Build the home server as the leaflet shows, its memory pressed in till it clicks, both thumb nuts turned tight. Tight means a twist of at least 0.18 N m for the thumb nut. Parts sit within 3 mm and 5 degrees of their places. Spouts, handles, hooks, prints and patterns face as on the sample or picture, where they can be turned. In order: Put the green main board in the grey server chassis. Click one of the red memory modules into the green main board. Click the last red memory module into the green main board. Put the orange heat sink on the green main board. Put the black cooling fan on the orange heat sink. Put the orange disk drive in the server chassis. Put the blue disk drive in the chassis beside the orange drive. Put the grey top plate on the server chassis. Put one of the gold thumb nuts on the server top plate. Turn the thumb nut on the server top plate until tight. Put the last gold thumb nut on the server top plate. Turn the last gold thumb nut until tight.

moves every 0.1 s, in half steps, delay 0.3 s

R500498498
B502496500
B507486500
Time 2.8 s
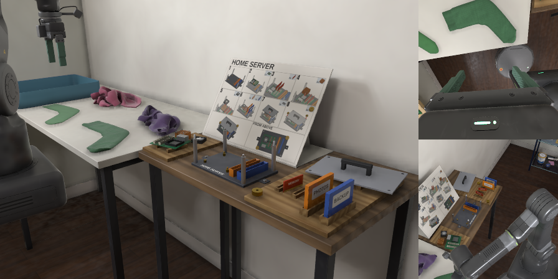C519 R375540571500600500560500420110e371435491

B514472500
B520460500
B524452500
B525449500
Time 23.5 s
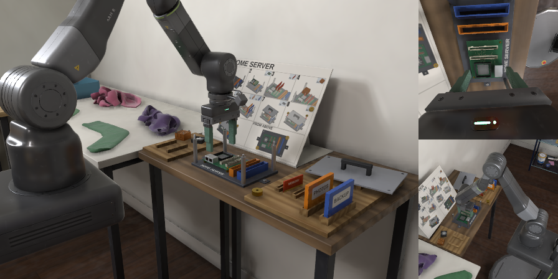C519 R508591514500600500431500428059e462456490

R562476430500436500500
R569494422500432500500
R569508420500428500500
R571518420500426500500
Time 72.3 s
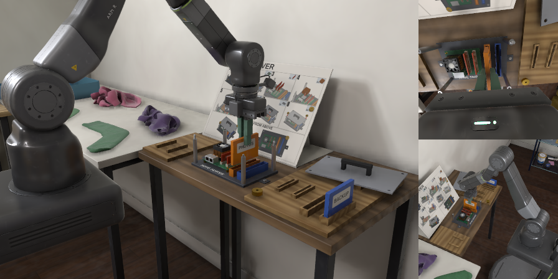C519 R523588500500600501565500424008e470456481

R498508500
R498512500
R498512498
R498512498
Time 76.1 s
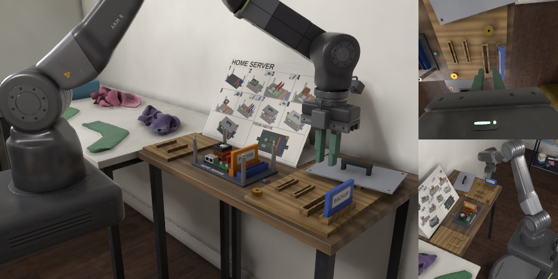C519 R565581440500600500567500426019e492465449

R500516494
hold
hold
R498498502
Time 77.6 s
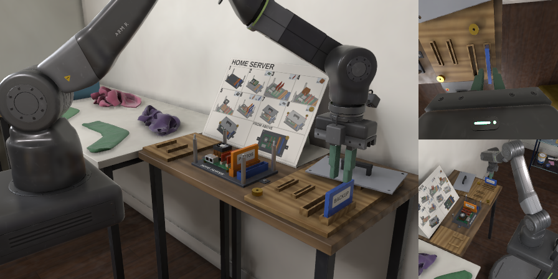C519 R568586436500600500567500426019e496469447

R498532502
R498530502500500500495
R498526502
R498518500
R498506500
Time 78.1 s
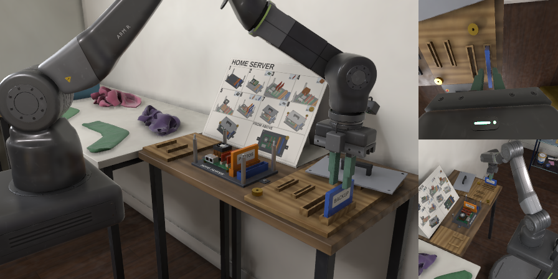C519 R568591436500600500567501426019e499472447

hold
R498498502500500500495
hold
R498498500500500500497
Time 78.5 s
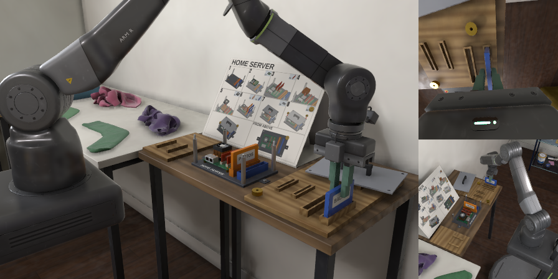C519 R568595436500600500567500426014e500474447

hold
hold
hold
R496478502
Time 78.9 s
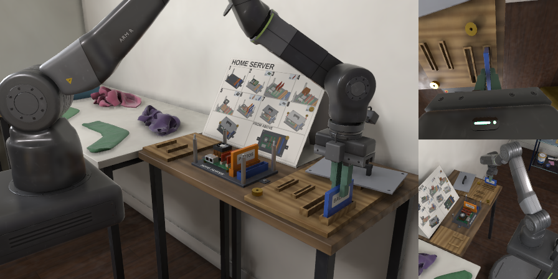C519 R568595436500600500567500426008e500474447

R494460504
R487450515
R476450531
R465446550
R454444565
R447442575
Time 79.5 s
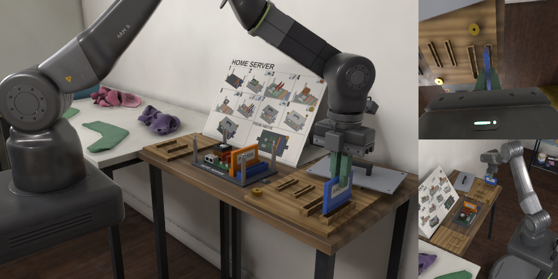C519 R567587438500600500567500426008e495468448

R445444579500502500500
R443446579
R443448579
R443452581
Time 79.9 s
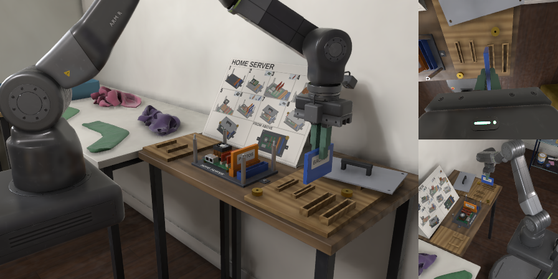C519 R557575453500600500567500426008e483457455

R441460583
R441470583502502500500
R443484581
R450504571
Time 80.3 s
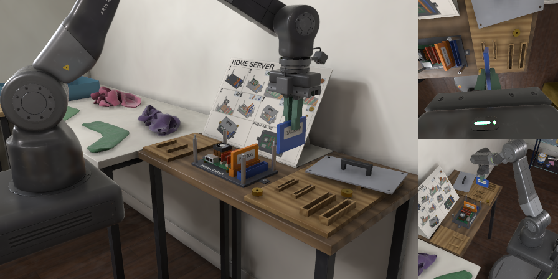C519 R545564470500600500566500425008e470449462

R458526560
R467552546
R474572535
R483580523
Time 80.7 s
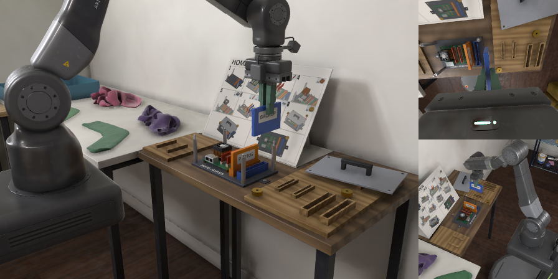C519 R533563487500600500566500425008e463447468

R487580511
R494564504
R496542500
R498520500
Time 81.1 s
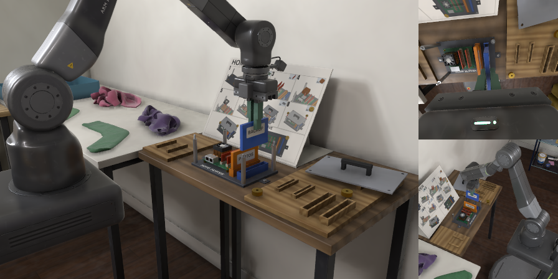C519 R528579494500600500566500425008e470453476

hold
hold
hold
hold
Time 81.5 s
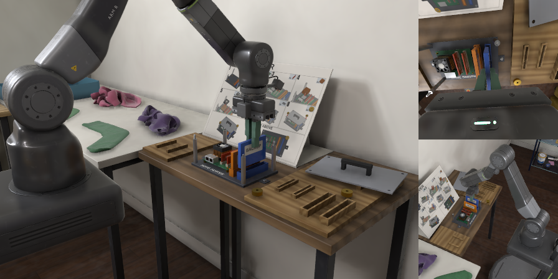C519 R528588494500600501566501425008e473456478

hold
R500498498
hold
hold
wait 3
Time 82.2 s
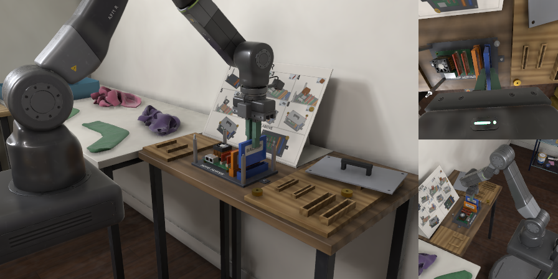C519 R528587494500600501566501425008e473456478

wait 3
R498504500
R500508498498502500500
R500510498
R498508500
R498508500
R498510500
R498512498
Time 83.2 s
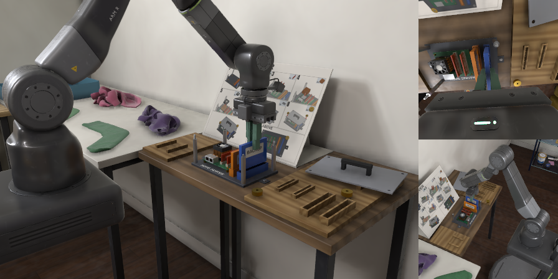C519 R528589494500600500565500424008e474458479

R498512498
R498512500
R498512500
R498512500
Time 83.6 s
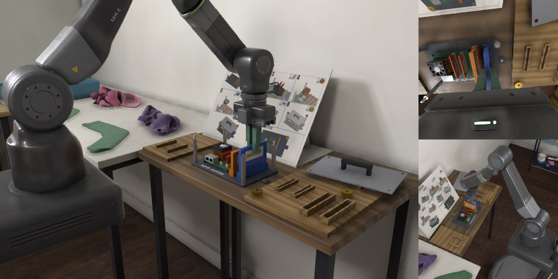C519 R528592494500600500565500424008e475459479

R498512500
hold
hold
hold
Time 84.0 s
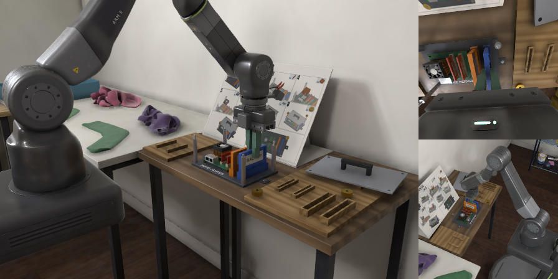C519 R528595494500600500565500424008e477461480

hold
R498500498500500500511
hold
hold
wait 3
